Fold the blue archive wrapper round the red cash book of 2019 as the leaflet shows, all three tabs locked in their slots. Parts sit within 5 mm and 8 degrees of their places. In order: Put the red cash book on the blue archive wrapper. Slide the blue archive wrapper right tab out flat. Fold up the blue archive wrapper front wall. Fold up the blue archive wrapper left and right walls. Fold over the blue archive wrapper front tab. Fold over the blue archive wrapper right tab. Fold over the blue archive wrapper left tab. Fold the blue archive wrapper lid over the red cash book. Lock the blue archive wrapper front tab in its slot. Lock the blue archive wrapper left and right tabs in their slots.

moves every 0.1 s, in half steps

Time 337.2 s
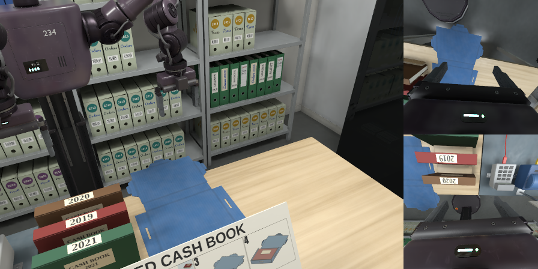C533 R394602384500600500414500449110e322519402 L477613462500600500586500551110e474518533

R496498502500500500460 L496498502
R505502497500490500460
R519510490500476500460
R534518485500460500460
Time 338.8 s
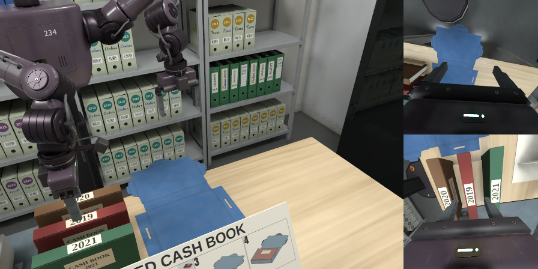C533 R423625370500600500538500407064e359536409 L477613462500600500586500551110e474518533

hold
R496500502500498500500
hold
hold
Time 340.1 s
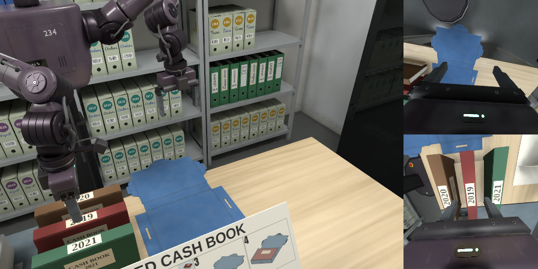C533 R423626370500600500540500409064e358537408 L477613462500600500586500551110e474518533

R497520500 L511504515496496502460
R498552499e514546496 L534512538489492504460
R500576503e514562493 L539522550485492508500
R500580506498500499460e515564498 L526532547485494511500e510570573
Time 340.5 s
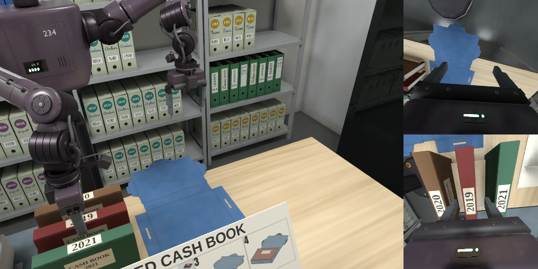C533 R423638370500600500540500409064e359544407 L483617470495600491583509555110e476527546

R497562503498500499460e514552502 L505540534484498512500e505568561
R493534499500502500460 L486546519484504512500e502564547
R493514499 L468550503484508512460e500552530
R494504500500500500460 L454550492484512515471
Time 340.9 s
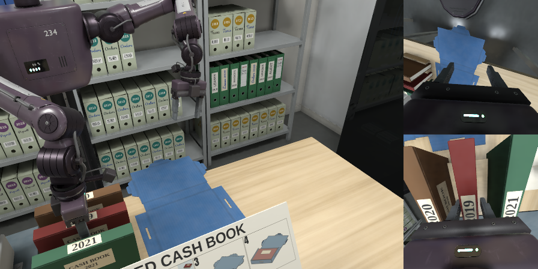C533 R423645370500600500540500408044e360551406 L481626473486597481583522551078e477541557

R496498502498498499460 L444550482484516515500
R496498502498500499468 L430550473482522514500
L427542468484522512500
L431530466485522511500e505642491
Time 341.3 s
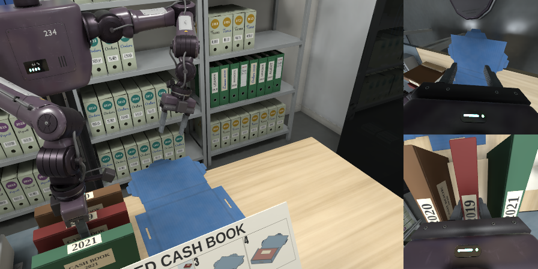C533 R423645370500600500540500408032e360551406 L466638465470591471586539533064e479556558

L436522470488522508500e499620480
R497486500 L424518462488528505500e500594463
R497466500 L405520454486534507500e502582449
R497428500 L393516449482540505500e504566437
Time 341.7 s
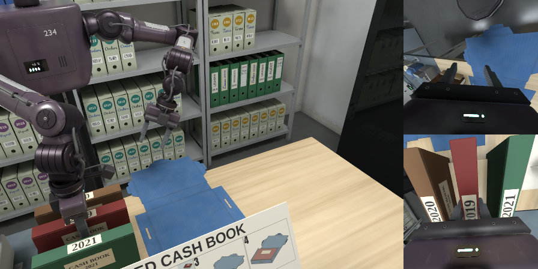C533 R423641370500600500540500408032e360549406 L448643456458586471589546507064e479578551

R496392502 L388512452482546503500e505556427
R496368502498500499500 L387508459483548498500e508542419
R496362505 L390506467484550494500e507530413
R495366509e511436533 L388506479484552491500e504522408
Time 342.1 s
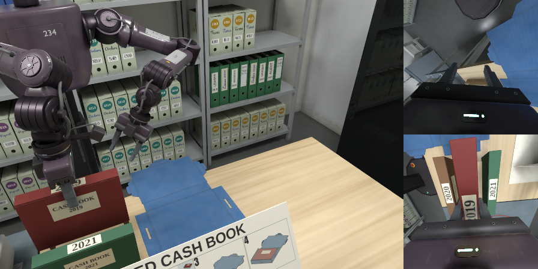C533 R423618370500600500540500408032e358535409 L427645447451584476586543473064e480587535

R489372512e505432537 L379508489485554487500e496522398
R473402527e477432523 L378508499488552484500e494512391
R454448550e440442495 L384508507490546484500e490502390
R440482565e422462477 L392510511490540484500e483492389
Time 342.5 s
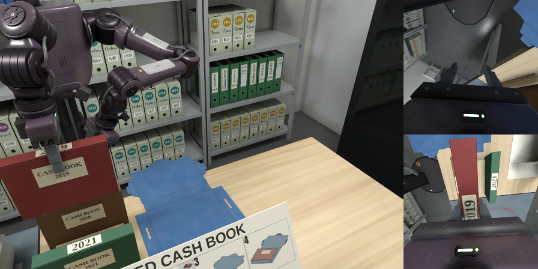C533 R417598377500600499540499408032e350520412 L399647446454588488571529435064e479590512

R442490566e428470482 L386512517492544479500e469478369
R449494561e442472494 L381516523491550474500e446460338
R462496546e462480498 L393522528492554466500e419440325
R480496523e487494499 L418524532493554462500e394424335
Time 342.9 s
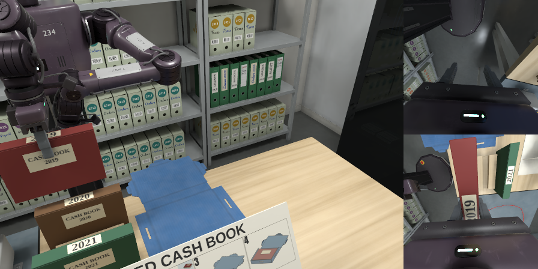C533 R408598388500600499540499408032e335514409 L377651450468595496549513414064e467581479

Re503500500 L461522529494554458500e386408366
L510520525497554455500e393398403
L529512518498540463500e420416443
L518504510499518483500e460462478
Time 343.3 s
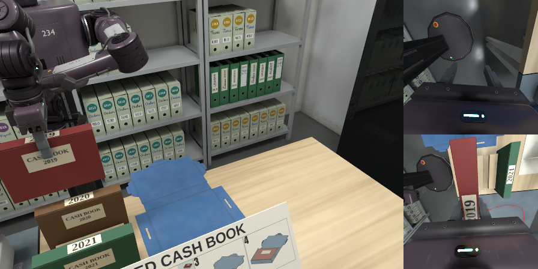C533 R407598388500600500540500408032e335513409 L376655455500600500515500401064e445562456

L505500507501504496500
hold
hold
hold
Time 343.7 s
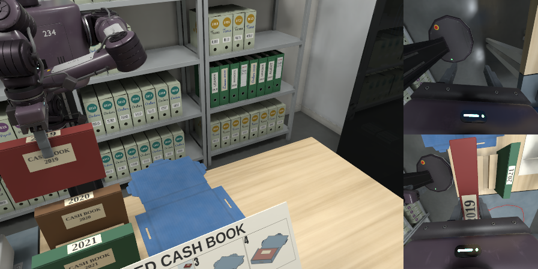C533 R408598388500600500540500408032e335514409 L376656455500600500514500401064e444561456

L497498503
R500494506 L495498506
hold
hold
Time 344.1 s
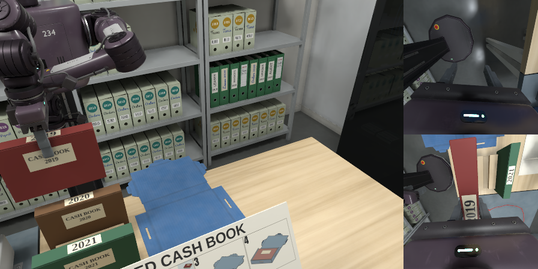C533 R408598388500600500540500408032e335514409 L376655456500600500514500401064e443561456

R502496504
hold
R499496504
B503504502
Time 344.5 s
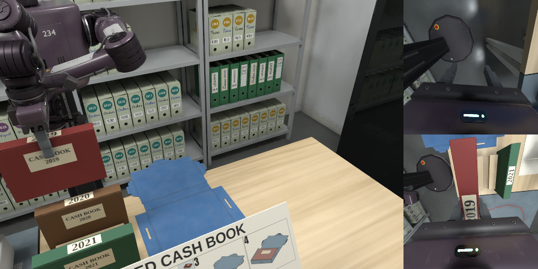C533 R408598388500600500540500408032e336514409 L376656456500600500514500401064e443561456

B508511505
B514518508
B519525512
B524532516
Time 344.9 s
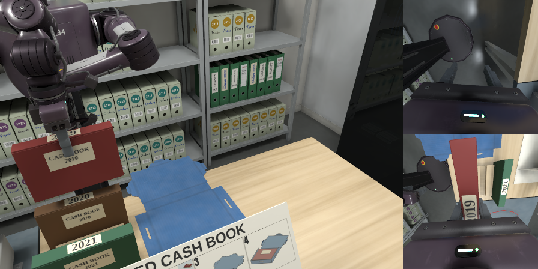C533 R422598389500600500543500410032e348514408 L388656455500600500517500402064e454561457

B528539519
B532544520
B535548522
B537551524
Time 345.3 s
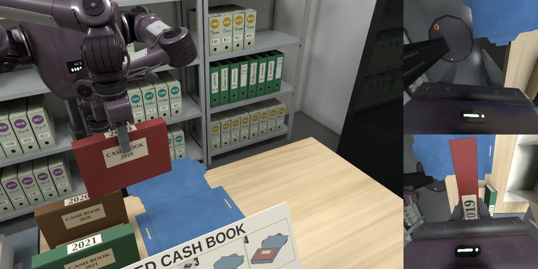C533 R455598392500600500549500413032e377514405 L416656455500600500524500403064e480561461

B538554526
B540555526
B540555526
B539554526
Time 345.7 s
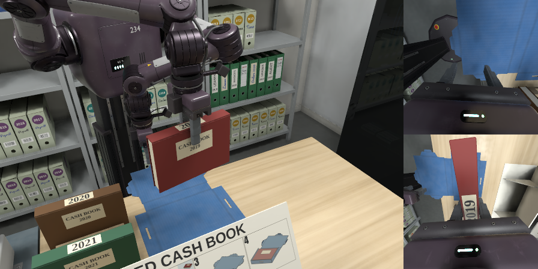C533 R494598398500600500555500417032e414514405 L451656458500600500531500405064e513561469

B538553525
B536550523
B533545521
B530540520
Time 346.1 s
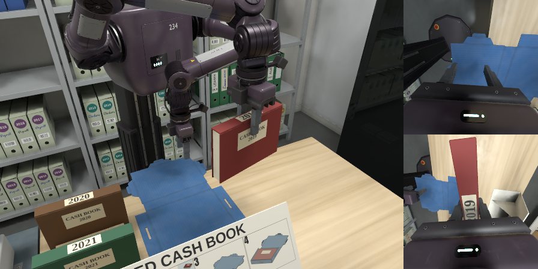C533 R528598406500600500561500421032e448514408 L480656464500600500538500407064e542561479

B526535517
B521529513
B516522510
B511514507
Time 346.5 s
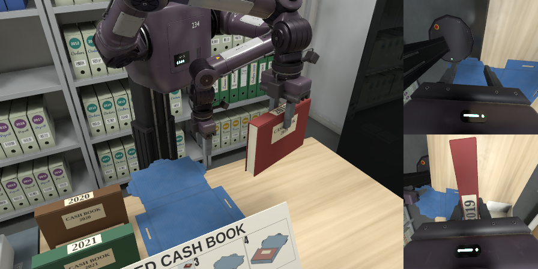C533 R545598411500600500564500423032e469514410 L496656467500600500541500409064e560561485

B505506503
hold
hold
hold
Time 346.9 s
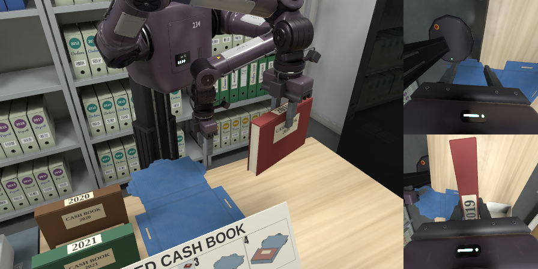C533 R546598412500600500564500423032e471514411 L497655467500600500542500409064e562561486

hold
hold
hold
hold
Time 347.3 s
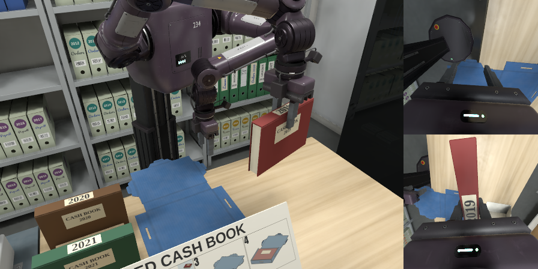C533 R547598412500600500564500423032e472514411 L497656467500600500542500409064e562561486

hold
hold
L497516499497500499500e496498498
L499536498496500498500e490504492
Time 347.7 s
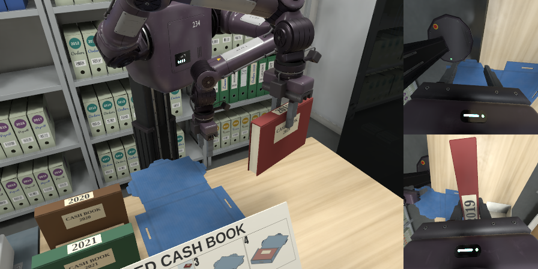C533 R547598412500600500564500423032e472513411 L497657467500600500542500409064e562561486

L499552498493500497500
L496558498493500497500
L497552499
L499542503
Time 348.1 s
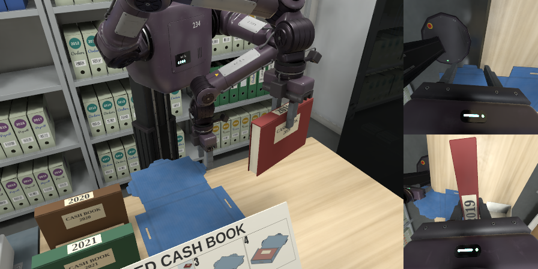C533 R547598412500600500564500423032e472514411 L497670466502600496542496409064e559567484

L499532503
L499522503498500501460
L497510502498500501460
L496504500500500500460
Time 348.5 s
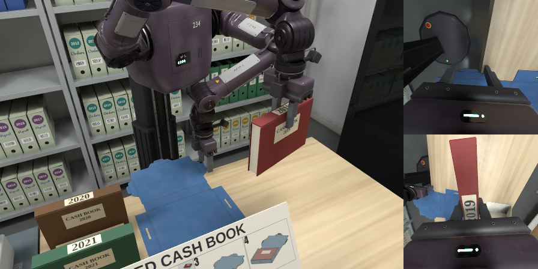C533 R547598412500600500564500423032e472514411 L496674466502600496542496409064e558570484

L496502500
L497502502
L495502508501502502460
L495504510501502502461
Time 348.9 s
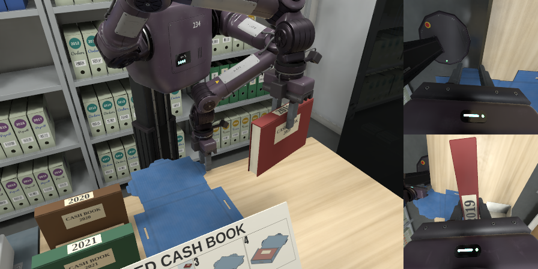C533 R547598412500600500564500423032e472514411 L496674465502600495541495409038e558570484

hold
L497502507502500499500
hold
hold
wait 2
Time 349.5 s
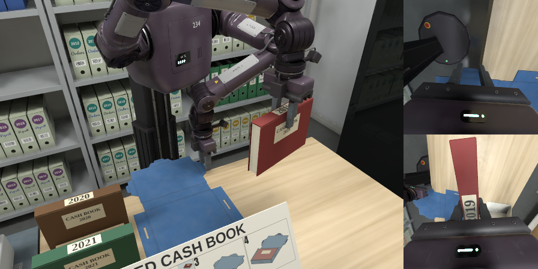C533 R547598412500600500564500423032e472514411 L496674465502600495541495409038e557570484

R500502507496500498500 L499498506
R499510510494498494500 L500496507
R500516514493498493500 L509496514500496500500
R499518517492498491500 L522496524500492500500
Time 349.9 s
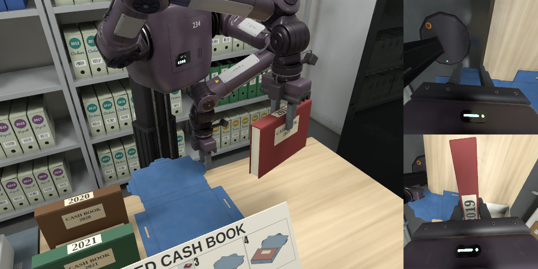C533 R547601413504600496565495424032e471515409 L497674467502600496542495409038e558570484

R500520519490498492500 L541498538500488500500e542488533
R500520519490498492500 L553498550500484500500e555486546
R502522518489496490500 L559498555500480500500e556488555
R499520517489496490500 L559500555500480500500e554486558
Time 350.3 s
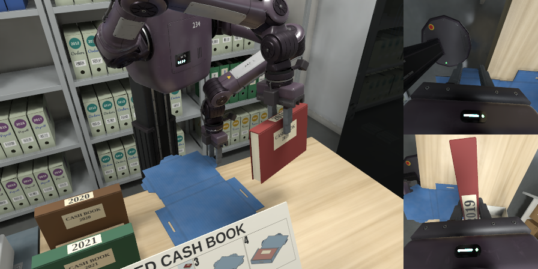C533 R547606416510599490565486426032e470516408 L506674475502600496551496414038e568568493

R499520517491498489500 L555500553500482500500
R498520515491498489500 L554498551500482500500
R498520515490498492500 L554498548500482500500
R499520517490498492500 L555500546500482500500e545494585
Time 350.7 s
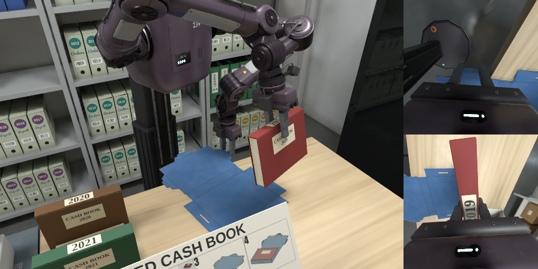C533 R548612419518597483565475429032e470517407 L519674486503600496563496422038e579565508

R500522519489496490500 L556500547500482500500e541510606
R499520517489496490500 L552500548500482500500e536518617
R499520517489498490500 L540500536500486500500e520520599
R498520515491498489500 L527498523500490500526e508516573
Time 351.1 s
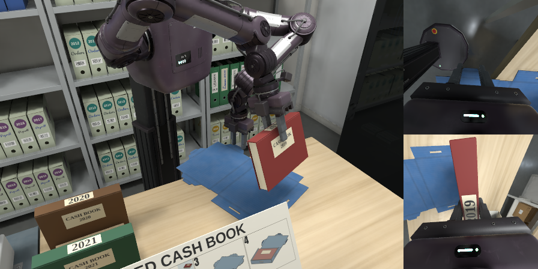C533 R548618423526593474565464433032e473519408 L532674496502600497573496432038e586568531

R497520514491498489500 L514498510e503508538
R496520512489498490500 Le499502510
R497520514489498490500 L497498499
R498520515491496489500
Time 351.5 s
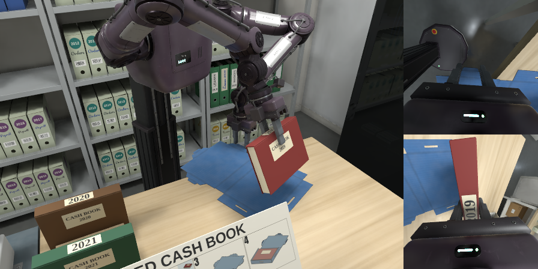C533 R549623425532589469563455436032e477521409 L534674497503600497575496433042e587569536

R498520515489496490500 L497496502
R498520515489498490500 L498488501
R497520518489498490500 L505468497502504499500
R498520515489498490500e530512521 L516450488502510499500
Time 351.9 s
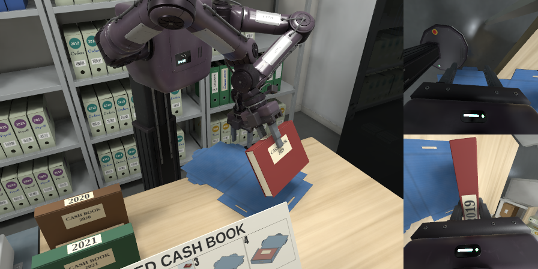C533 R549629429540584462560445442032e483524413 L534670497503600497574496433064e587567536

R497520514489498490500e529512524 L542450469500516500500
R497520514491496489500e528516522 L570464453501518502500
R497514514492496491500 L585480444503520501500
R498510511494498494500 L589490439503520501500
